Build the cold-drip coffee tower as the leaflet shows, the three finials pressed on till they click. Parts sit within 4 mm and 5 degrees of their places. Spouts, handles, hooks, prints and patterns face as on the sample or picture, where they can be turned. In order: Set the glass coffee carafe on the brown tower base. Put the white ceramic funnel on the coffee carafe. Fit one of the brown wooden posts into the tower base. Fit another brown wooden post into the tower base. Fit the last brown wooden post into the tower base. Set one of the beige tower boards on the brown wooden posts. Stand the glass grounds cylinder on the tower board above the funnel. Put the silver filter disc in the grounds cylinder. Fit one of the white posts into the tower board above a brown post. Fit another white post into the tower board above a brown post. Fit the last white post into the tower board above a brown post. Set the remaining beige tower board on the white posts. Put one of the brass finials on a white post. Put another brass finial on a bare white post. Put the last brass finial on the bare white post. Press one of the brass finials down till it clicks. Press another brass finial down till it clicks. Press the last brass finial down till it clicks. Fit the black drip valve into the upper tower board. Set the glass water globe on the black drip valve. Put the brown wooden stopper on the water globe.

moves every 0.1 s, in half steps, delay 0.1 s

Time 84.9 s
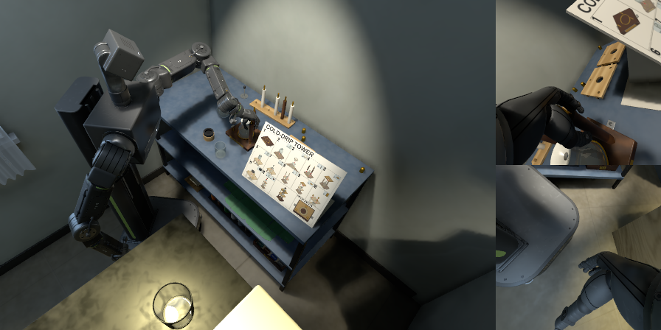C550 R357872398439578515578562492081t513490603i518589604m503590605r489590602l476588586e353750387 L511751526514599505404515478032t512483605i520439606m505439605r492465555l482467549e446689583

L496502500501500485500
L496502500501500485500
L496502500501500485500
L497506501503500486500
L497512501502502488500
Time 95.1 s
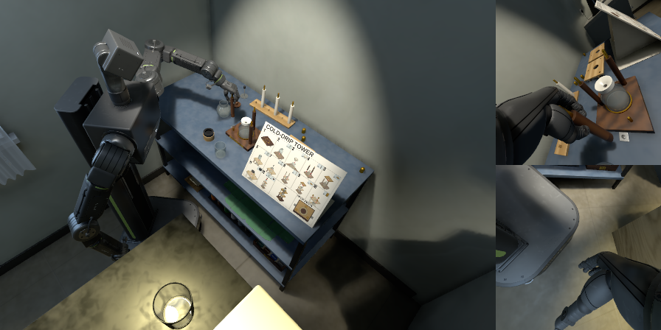C550 R357872398439578515578562492081t513490603i518589604m503590605r489590602l476588586e353750387 L484746567511599499403511519013t513474605i521449606m505448605r492465547l482465543e387695597

L494510499499502502500
L496504498
hold
hold
hold
hold
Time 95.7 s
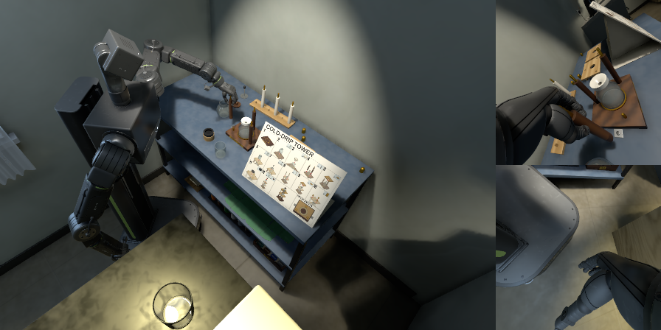C550 R357872398439578515578562492081t513490603i518589604m503590605r489590602l476588586e353751387 L483747567511599498403511520013t513474605i521449606m505448605r492465547l482465543e387695597

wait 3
L501500498
hold
hold
L505500482
L510500462
L517502441
L518502430
L518502430
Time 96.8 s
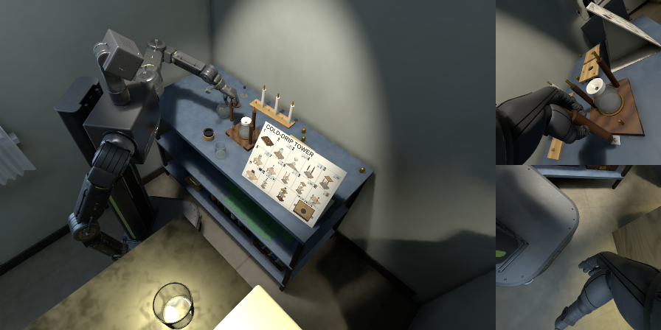C550 R357872398439578515578562492081t513490603i518589604m503590605r489590602l476588586e353751387 L485747561510599498403511520013t513474605i521449606m505448605r492465547l482465543e390694597

L516500438499500502500
L511502456
L506504473
L502506488
L500508496
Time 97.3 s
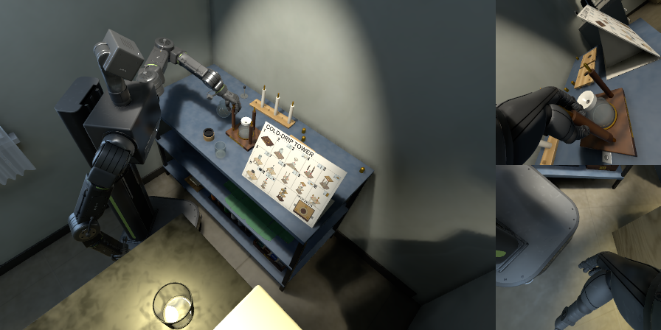C550 R357872398439578515578562492081t513490603i518589604m503590605r489590602l476588586e353751387 L488748551510600498402510520013t513474605i521449606m505448605r492465547l482465543e400693598

L499514497
L499516497
L499514497
hold
L500502500
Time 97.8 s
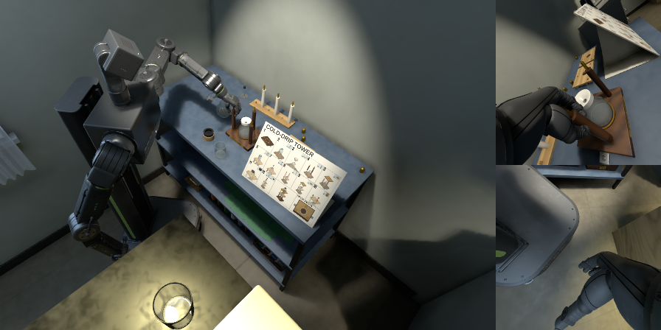C550 R357872398439578515578562492081t513490603i518589604m503590605r489590602l476588586e353750387 L488751550510599498403510520013t513474605i521449606m505448605r492465547l482465543e401693598

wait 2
Lt500494499i499504499m500503499
Lt500501500i500501500m500501500
Li500499500m500499500
Lt500501500i500498500m500498500
Lt500501500i500497500m500497500
Lt500502500i500497500m500497500
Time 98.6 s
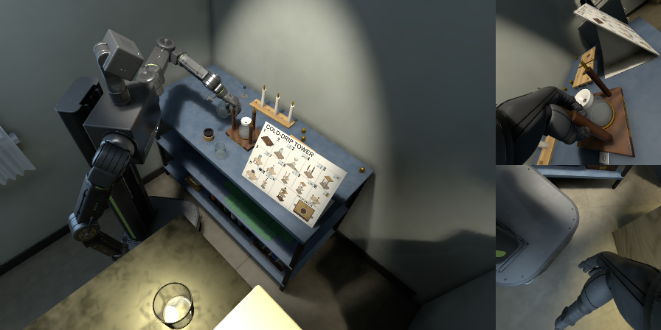C550 R357872398439578515578562492081t513490603i518589604m503590605r489590602l476588586e353751387 L488751550510600498403510520017t512476605i521447606m505447605r492465547l482465543e401693598

Lt500508500i500491500m500492500r500501503l500500502
Lt500506500l500501503
Li499494500r500501506l500502505
hold
Ll500500503
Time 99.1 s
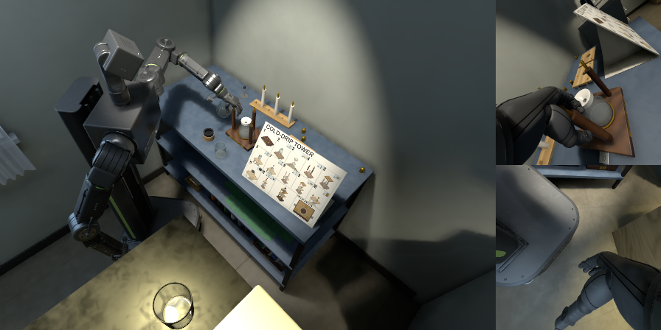C550 R357872398439578515578562492081t513490603i518589604m503590605r489590602l476588586e353750387 L488751550510600498403510520031t512483605i521438606m505439605r492466551l482466546e401693598

Lr500500502l500500501
Lr500500502l500500501
hold
L498500499501500498500l501500501
L498500499499500493500
L498502499498500487500
L498502499497500485500l500500501
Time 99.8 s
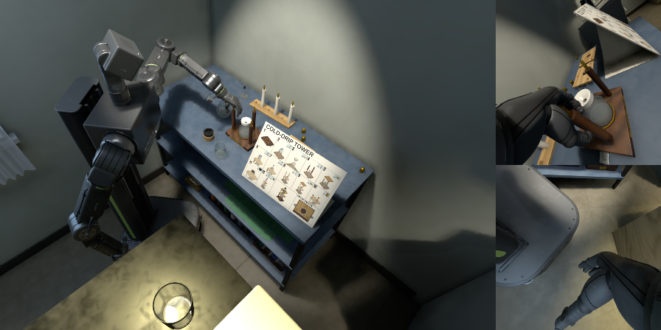C550 R357872398439578515578562492081t513490603i518589604m503590605r489590602l476588586e353751387 L488751551512599498403512520032t512483605i520438606m505439605r492466555l482467549e400693598

L498504499497500485500e478512499
L497504501497500485500
L497504501497500485500
L496502498497500485500
L498504499497500485500
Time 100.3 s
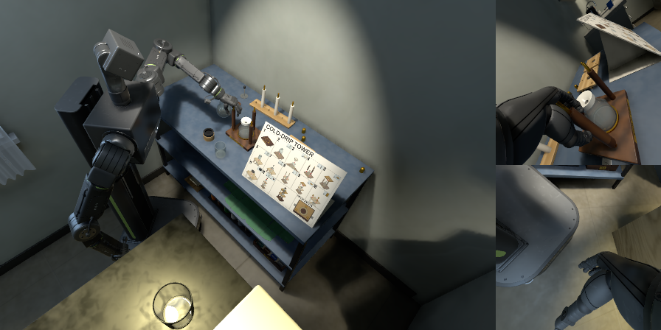C550 R357872398439578515578562492081t513490603i518589604m503590605r489590602l476588586e353750387 L488752551522598496404522520032t512483605i520438606m505438605r492466555l482467550e396695598

L498508499496500486500
L498514499497500489500
L497520501e500498500
L497526501e512494500
L498532499
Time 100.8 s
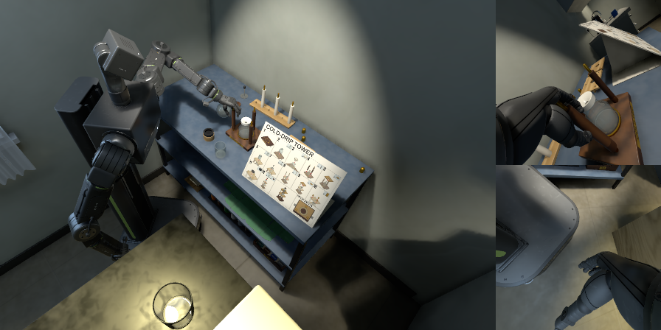C550 R357872398439578515578562492081t513490603i518589604m503590605r489590602l476588586e353750387 L488754551531595494407531519032t512483605i520438606m505438605r492466555l482467550e394696598

L500536500
L502540501i500501499
L502536501
hold
L501522503501500503500
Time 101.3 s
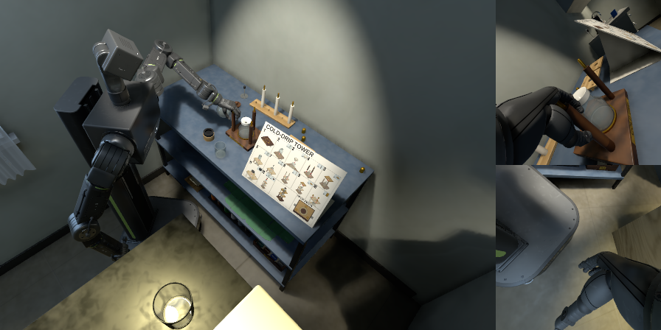C550 R357872397439578515578562492081t513490603i518589604m503590605r489590602l476588586e353750387 L488759550531595493407532519032t512483605i520439605m505438605r492466555l482467550e396696598

hold
hold
hold
L503518506e512496500
L503516506e511490501
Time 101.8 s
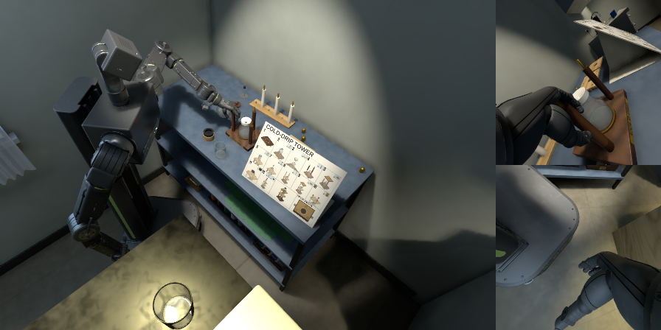C550 R357872397439578515578562492081t513490603i518589604m503590605r489590602l476588586e353751387 L487759550531595493407532520032t512483605i520439605m505438605r492466555l482467550e396696598

L504504505i500499501e508486502
L503488504
L503470504
L502450501
L498436499
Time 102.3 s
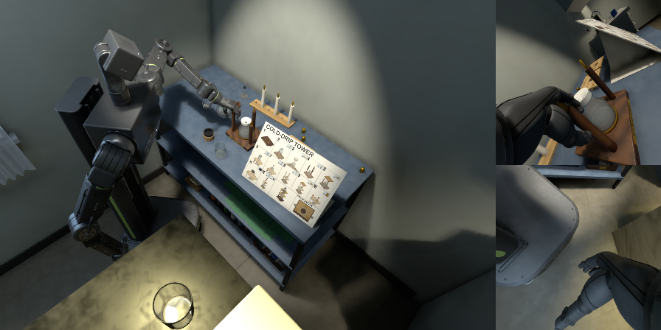C550 R357872398439578515578562491081t513490603i518589604m503590605r489590602l476588586e352751387 L488755551530595493407531519032t512483605i520438606m505438605r492466555l482467550e395693598

L498432499
L499432497
L500434500
L502434501500498500500
L504432509501496503500
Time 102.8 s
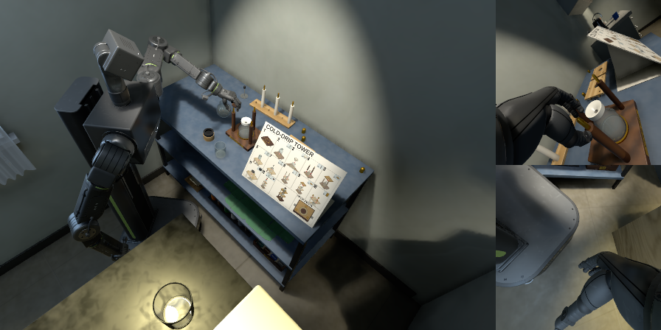C550 R357872398439578515578562492081t513490603i518589604m503590605r489590602l476588586e353750387 L488742551530595494407531519032t512483605i520438606m505438605r492466555l482467550e392691598

L509424530501490507500
L513416555500484512500e489494499
L519416581499480513500
L522418601499478515500
L525426612499478518500
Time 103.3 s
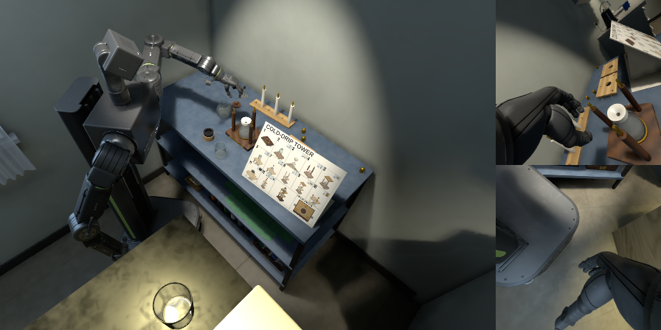C550 R357872398439578515578562492081t513490603i518589604m503590605r489590602l476588586e353750387 L490726561525597496404525510032t512483605i520438606m505438605r492466555l482467550e389689598

L525430616499476518500
L526436619500476516500
L526442622500476516500
L528448627500476516500
L530456628502476517500
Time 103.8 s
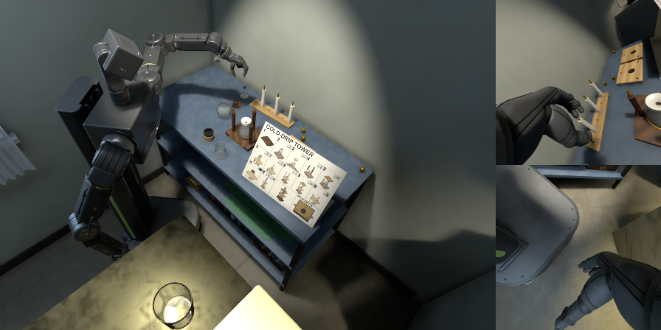C550 R357872398439578515578562492081t513490603i518589604m503590605r489590602l476588586e353750387 L495711588512599499401511492032t512483605i520438606m505438605r492466555l482467550e395687598

L529472626502476517500
L527490617503476515500
L521514591502480513500
L513530560501484510500
L506528531
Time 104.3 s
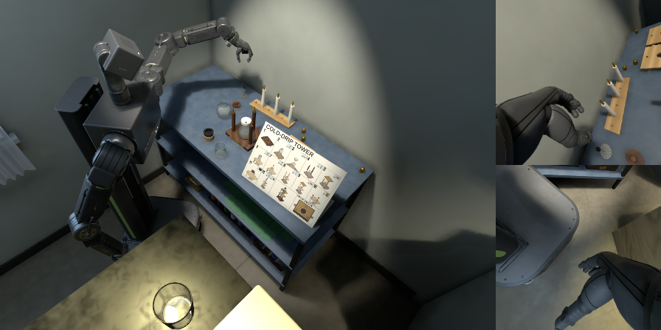C550 R357872398439578515578562492081t513490603i518589604m503590605r489590602l476588586e353750387 L500710610501600499402501478032t512483605i520438606m505438605r492466555l482467550e405686598

hold
hold
hold
hold
B503498496
B511493483
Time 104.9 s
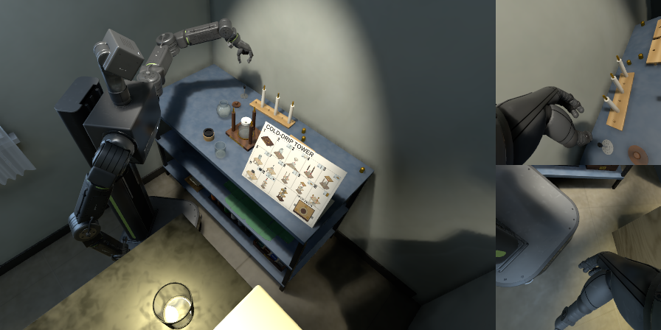C550 R357872398439578515578562491081t513490603i518589604m503590605r489590602l476588586e353750387 L500712612500600500403500476032t512483605i520438606m505438605r492466555l482467550e407687598

B523485466
B533476450
B541470439
B544468433
B544469434
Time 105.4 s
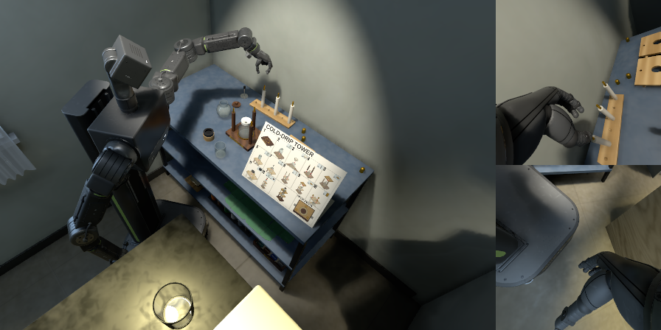C550 R359872390442578523576562481081t513490603i518589604m503590605r489590602l476588586e354751380 L530712584500600500401500489032t512483605i520438606m505438605r492466555l482467550e435687582

B539472440
B532477451
B522484467
B511493484
B508500489
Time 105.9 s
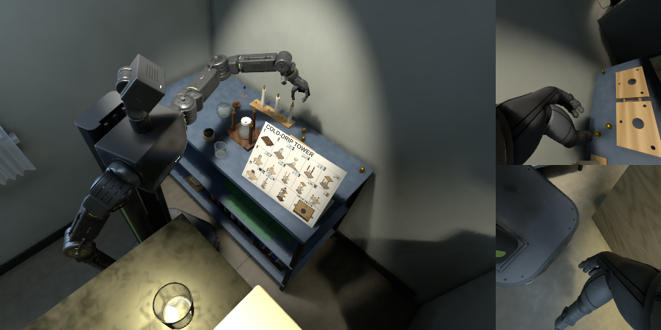C550 R360872379447578534571562466081t513490603i518589604m503590605r489590602l476588586e353750370 L567712533500600500400500510032t512483605i520438606m505438605r492466555l482467550e473687551

B518504479
B533505461
B547505446
B555504437
L505500490 B558505433
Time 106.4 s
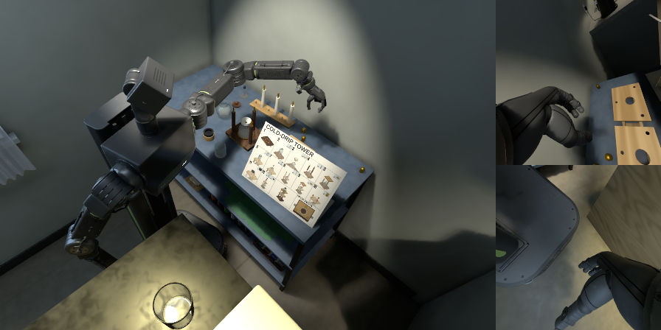C550 R367872380452578540566562457081t513490603i518589604m503590605r489590602l476588586e360751372 L591712508500600499402500522032t512483605i520438606m505438605r492466555l482467550e506687533

B556505435
B550505442
B539503454
B525502469
B511501486
